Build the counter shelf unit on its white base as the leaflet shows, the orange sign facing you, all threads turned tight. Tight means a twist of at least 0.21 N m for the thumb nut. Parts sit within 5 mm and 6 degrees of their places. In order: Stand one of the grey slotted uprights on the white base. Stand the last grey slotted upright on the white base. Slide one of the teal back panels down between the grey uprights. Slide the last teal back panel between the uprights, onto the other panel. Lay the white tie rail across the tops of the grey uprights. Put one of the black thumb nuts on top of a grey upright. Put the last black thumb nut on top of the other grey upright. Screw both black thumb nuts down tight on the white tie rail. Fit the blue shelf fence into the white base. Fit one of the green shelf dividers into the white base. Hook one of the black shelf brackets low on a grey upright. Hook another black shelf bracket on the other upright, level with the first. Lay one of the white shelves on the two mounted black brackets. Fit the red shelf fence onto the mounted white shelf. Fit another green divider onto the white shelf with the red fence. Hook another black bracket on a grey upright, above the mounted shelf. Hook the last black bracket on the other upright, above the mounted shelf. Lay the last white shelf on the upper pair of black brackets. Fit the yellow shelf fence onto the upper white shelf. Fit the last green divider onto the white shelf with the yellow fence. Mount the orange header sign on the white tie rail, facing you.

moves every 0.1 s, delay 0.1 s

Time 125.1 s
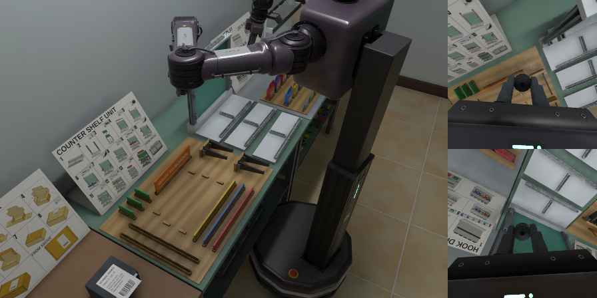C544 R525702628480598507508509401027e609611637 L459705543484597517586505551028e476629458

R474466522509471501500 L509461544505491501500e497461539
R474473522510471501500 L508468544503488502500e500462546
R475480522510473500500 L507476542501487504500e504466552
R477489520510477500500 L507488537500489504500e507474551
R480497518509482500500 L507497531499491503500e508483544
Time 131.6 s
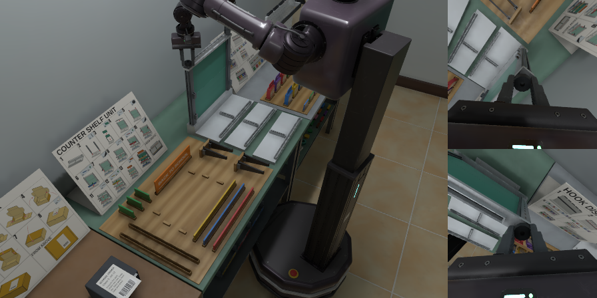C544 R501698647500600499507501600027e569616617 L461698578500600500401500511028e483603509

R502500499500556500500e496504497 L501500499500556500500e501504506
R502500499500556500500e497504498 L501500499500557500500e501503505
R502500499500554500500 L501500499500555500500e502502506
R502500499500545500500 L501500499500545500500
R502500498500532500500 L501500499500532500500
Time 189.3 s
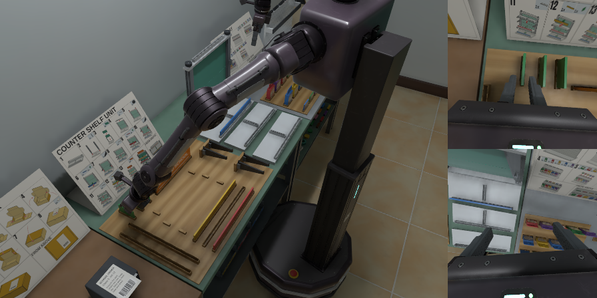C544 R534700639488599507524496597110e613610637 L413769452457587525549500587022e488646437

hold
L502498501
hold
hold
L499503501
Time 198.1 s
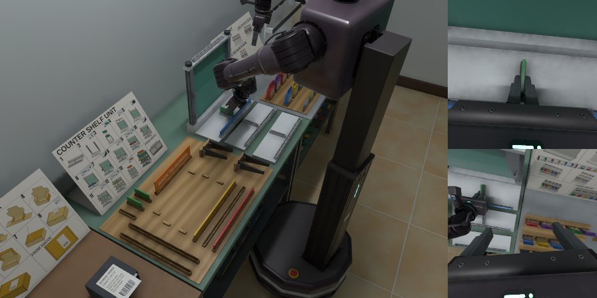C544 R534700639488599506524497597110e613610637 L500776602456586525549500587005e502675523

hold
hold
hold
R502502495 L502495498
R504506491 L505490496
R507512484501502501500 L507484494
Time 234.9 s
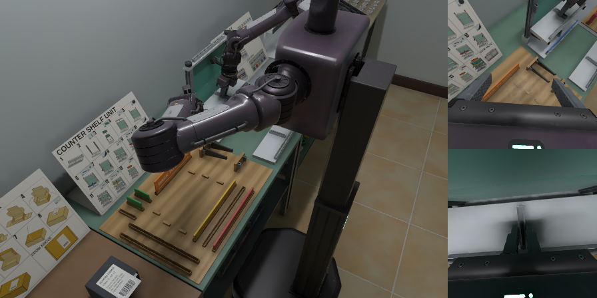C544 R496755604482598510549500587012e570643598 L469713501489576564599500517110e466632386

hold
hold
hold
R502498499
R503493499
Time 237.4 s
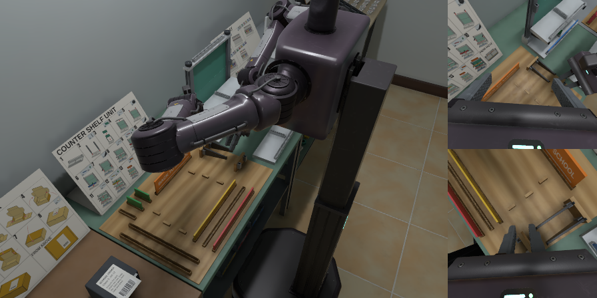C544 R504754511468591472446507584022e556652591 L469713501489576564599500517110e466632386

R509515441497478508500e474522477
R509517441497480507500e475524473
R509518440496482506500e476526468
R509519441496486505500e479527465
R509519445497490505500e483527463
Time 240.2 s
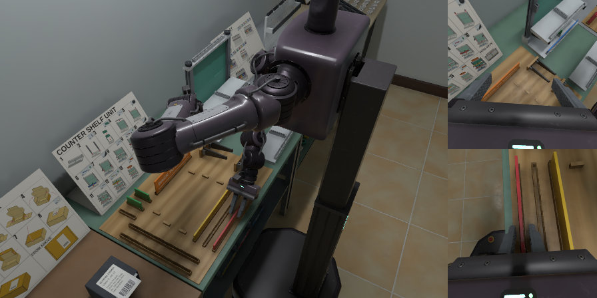C544 R509780451472582450413500549022e538683552 L469713501489576564599500517110e466632386

hold
R501500500
R501500500500500500478
hold
hold
hold
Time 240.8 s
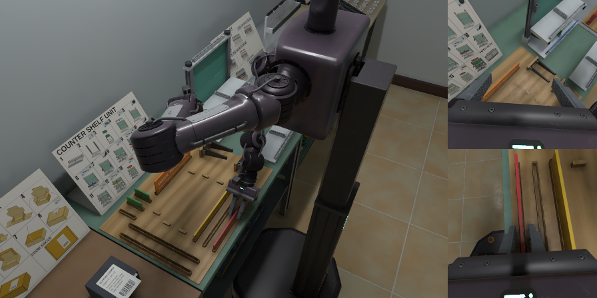C544 R508781451472582450413500549019e539684551 L469713501489576565599500517110e466632386

hold
hold
hold
hold
R501493500
R501486501
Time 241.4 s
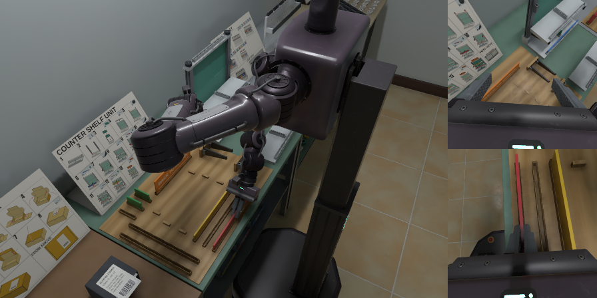C544 R508781451472582450413500549005e539684551 L469713501489576565599500517110e466632386

R501480502
R502476506
R502474517
R502474529e502479531
R501475544e507473540
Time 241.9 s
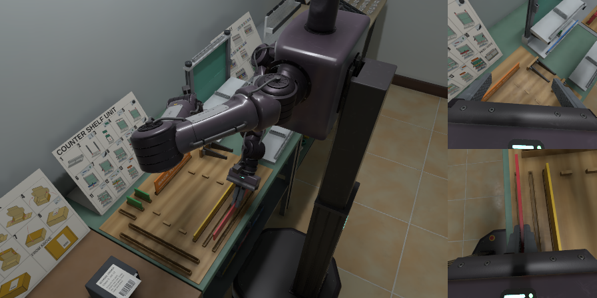C544 R509769456472582450413500549005e538680558 L469713501489576565599500517110e466632386

R502476555500501500500e515469546
R502478561e523467546
R502479563499501499500e528464543
R502481562e532464539
R502482563500501500500e536465533
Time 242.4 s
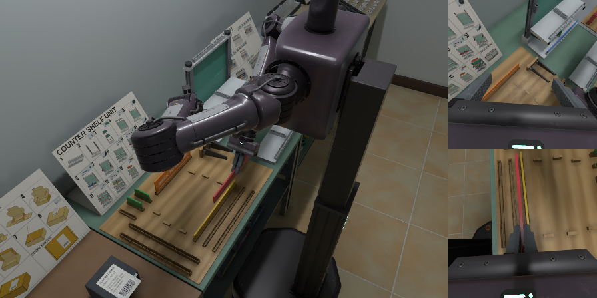C544 R509756488471582450414501551005e548662582 L469713501489576564599500517110e466632386

R502483563e542468529
R501483563e548477522
R501484564e546477517
R501484564e540475512
R501485564e533478507
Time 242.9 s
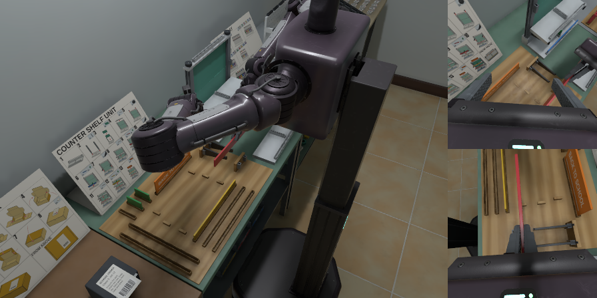C544 R509747523471582450414500551005e572646597 L469713501489576564599500517110e466632386

R500487564e528482504
R500488564500500501500e523485502
R500490564
R500493564501499501500
R500496564
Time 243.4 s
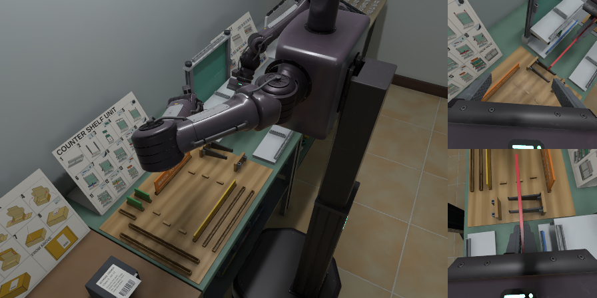C544 R508741559470581450414500551005e588637600 L469713501489576564599500517110e466632386

R499500564501499501500
R500504561501499501500
R500507551
R500508540
R501506527501500500500
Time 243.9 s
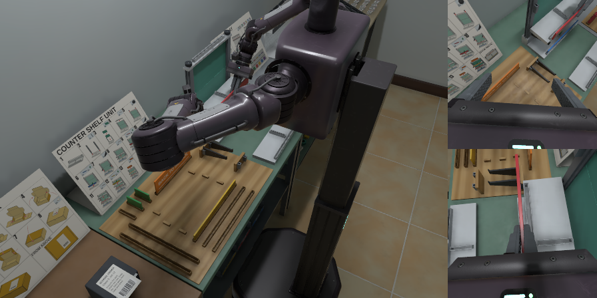C544 R507743591470581450413498550005e585636600 L469713501489576564599500517110e466632386

R501503516
R501501506
R501499500
hold
hold
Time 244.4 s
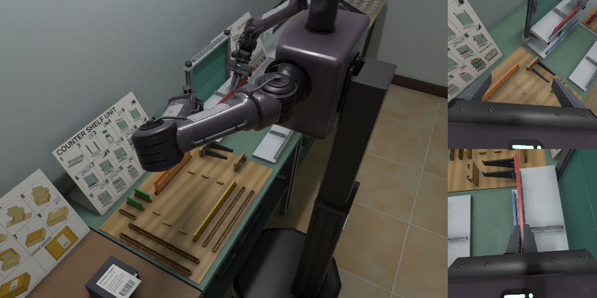C544 R508744598470582451413498550005e582637600 L469713501489576564599500517110e466632386

hold
hold
R500499498
hold
R500499498
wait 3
R501500498
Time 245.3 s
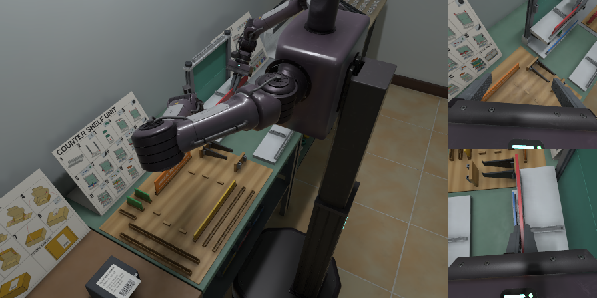C544 R507744598470582451413498550005e582638600 L469713501489576564599500517110e466632386

R500502498
R500504498501500500500
R500505499
R500504499
R500504499
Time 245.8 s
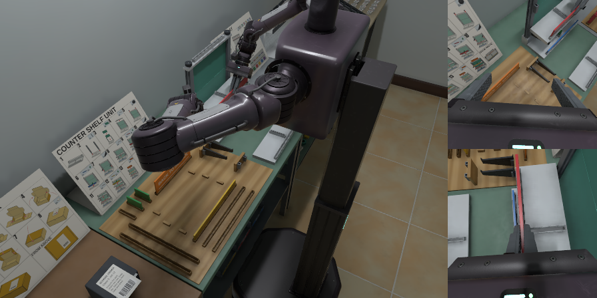C544 R507747598470582451413497549005e580639599 L469713501489576564599500517110e466632386

R501505499
R501505499
R500504499
R500504499
R500504499
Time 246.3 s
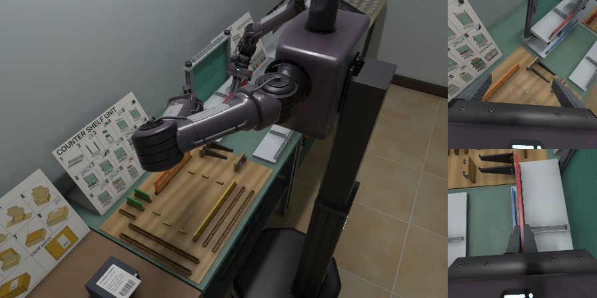C544 R507750597470582451413497549005e579640599 L469713501489576564599500517110e466632386

R500502500
R499500500
hold
hold
R500499500501500501517
hold
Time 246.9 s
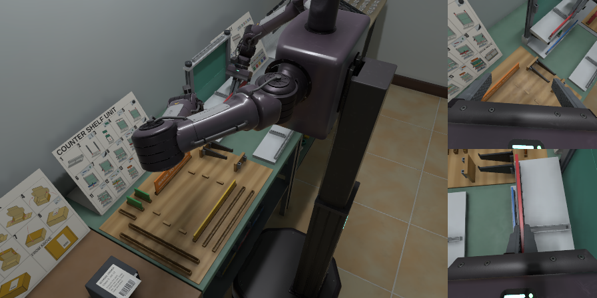C544 R507751598470582451413498549005e578641599 L469713501489576564599500517110e466632386

hold
hold
hold
hold
R501498499 L500500498
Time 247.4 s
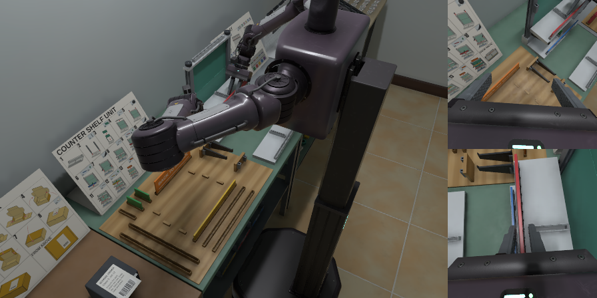C544 R506751598470582451413497549022e578641599 L469713501489576564599500517110e466632386

R503493501 L497503496
R505488505 L492507493500499500500
R507483508 L485514489498497499500
R508479508 L477522485496494498500
R506479501499500500500 L470529481494490496500
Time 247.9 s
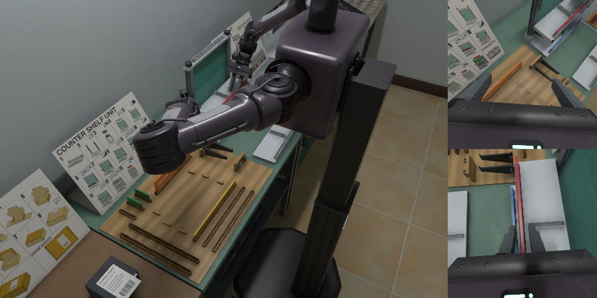C544 R508746600469582452413497549022e581639599 L465716499489577563598499519110e467633385

R502480490498501501500 L466534478492485495460
R498478476496502503500 L463536476491481494460e492505515
R495474463494502505540 L464537475490479494460e489503518
R493469450491503507540 L465537474491478495500
R491465443488504508540 L466538474491477496460
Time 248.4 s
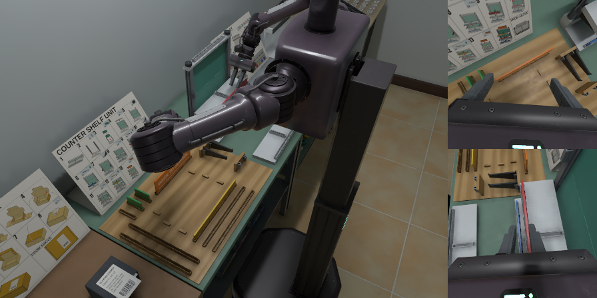C544 R508733589463576447415495552022e595634599 L445737486480588544586495551088e463636391

R492463443485505508540 L466538473492477497460
R492463447484505508540 L466537473493478498460
R493467454487504506540 L467537473495480498460e494515520
R495473464491502503540 L469536474496482498463
R497481476495501502537 L474530477497487499500
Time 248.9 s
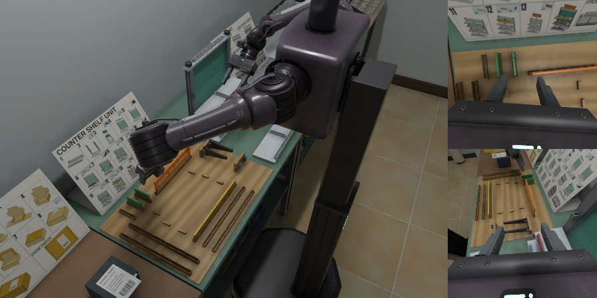C544 R504715563451558435420498560073e606635597 L428757473472593524561498579044e461643399

R499489485 L480523482498493500500
R501495493499500500500 L487515488499497501500
R501498498 L493508493
L497503496
L500500499500500500500
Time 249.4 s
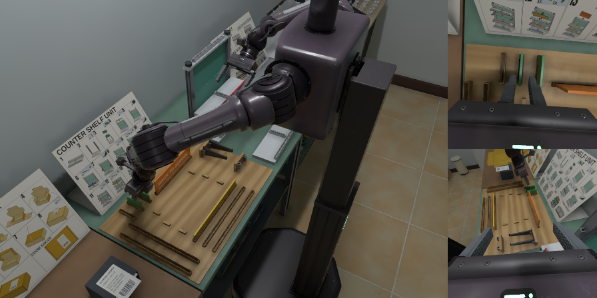C544 R503710556449554433420500561110e608635596 L417769464470594517549501587022e460649404

hold
hold
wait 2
L499504500
L498509501
L496514502
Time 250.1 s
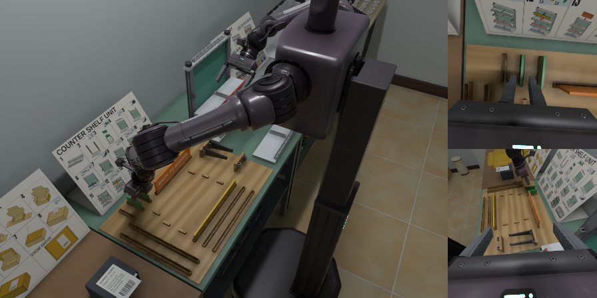C544 R503710556449554433420500560110e608635596 L417769464470594516549501587022e460650404

L495517502e499511517
L496517502
L495514502
L497510501
L499506501501499500500
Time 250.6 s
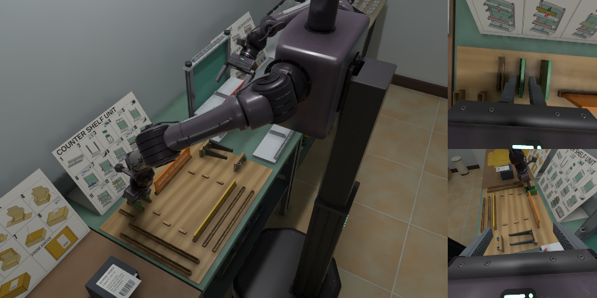C544 R503710556449554433420500560110e608635596 L414779466470594516550500587022e460656412

hold
L501500499500500500500
hold
L500499499500500500478
hold
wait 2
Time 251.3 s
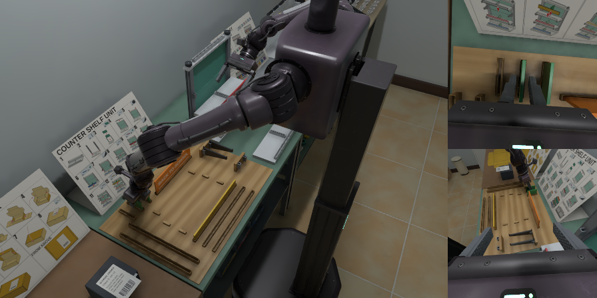C544 R503710556449554433420500560110e608635596 L413780466470594517549500587022e460657412

hold
hold
hold
hold
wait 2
L501494500
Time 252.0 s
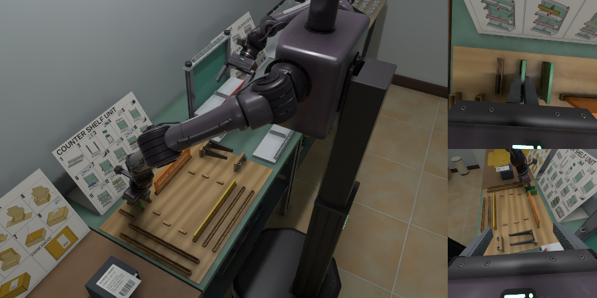C544 R503710556449554433420500560110e608635596 L413780466470594517549500587005e460657412

L501488500
L501479500
L502471499500500500500e496483491
L504461498499500499500e496476488
L506453497497500498500e498473485
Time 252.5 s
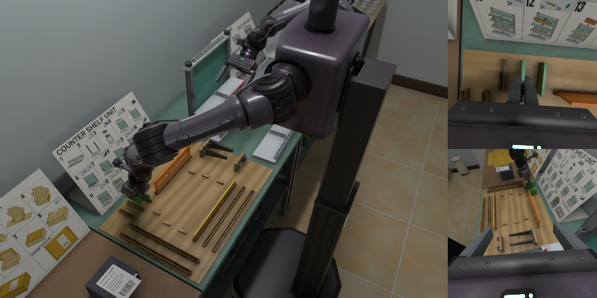C544 R503710556449554433420500560110e608635596 L414770466470594516549500587005e460651408

L510446497496499498500e500472483
L514442498496498497500e501473485
L517443499497497498500e502474486
L519446501499496500500
L519455501502496502500
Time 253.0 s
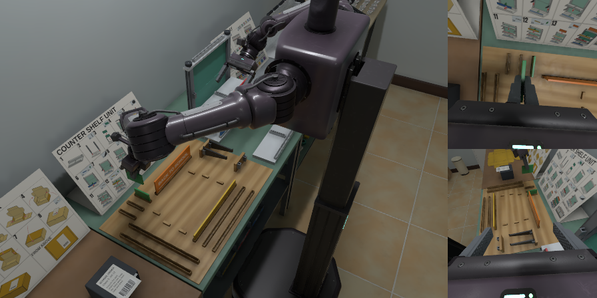C544 R503710556449554433420500560110e608635596 L421740466473596511546503589005e460636398

L516464502504497503500
L512477501504498502500
L507486500502499501500
L503494500
L501498500
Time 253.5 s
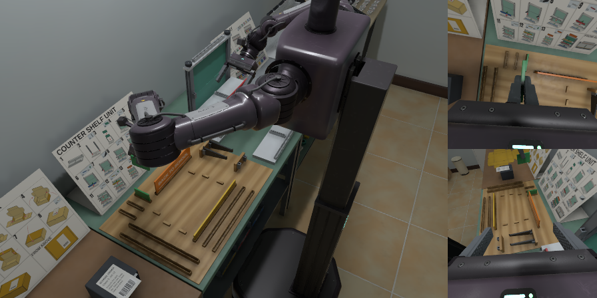C544 R503710556449554433420500560110e608635596 L427725467469594514542500591005e464631389

hold
L501499499
hold
hold
hold
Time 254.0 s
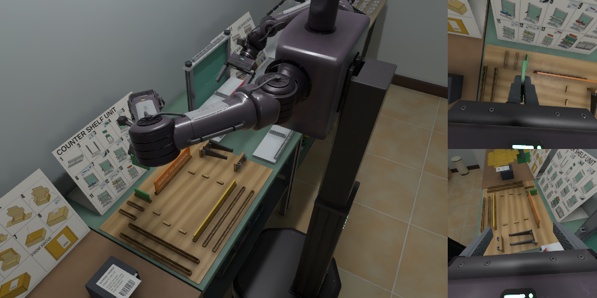C544 R503710556449554433420500560110e608635596 L427725467469594514542501591005e464631389

L500499499
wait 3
B500498500
B498493498
B496485495
B495476491
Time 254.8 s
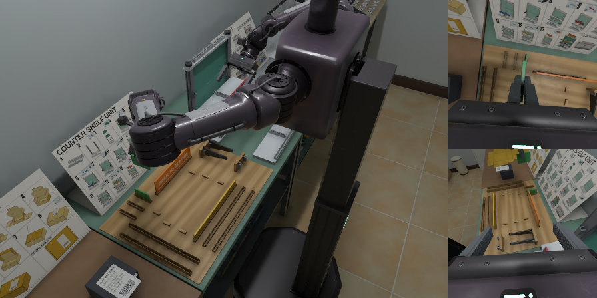C544 R504710557449554433421501561110e609635597 L428725468469594515543500590005e465631390

B494468489
B492461487
B490455485
B489450482
B488447481
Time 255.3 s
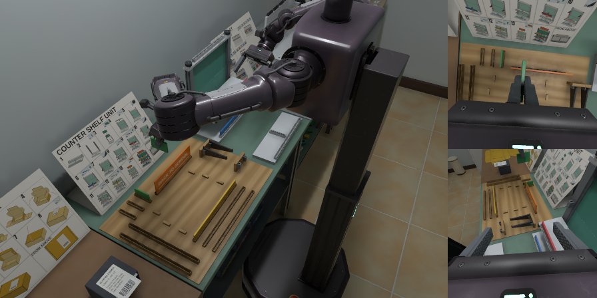C544 R523710577446554436424501565110e627635609 L443725491470594516547500588005e474631410

B487443480
B486440480
B486438479
B486438478
B486439478
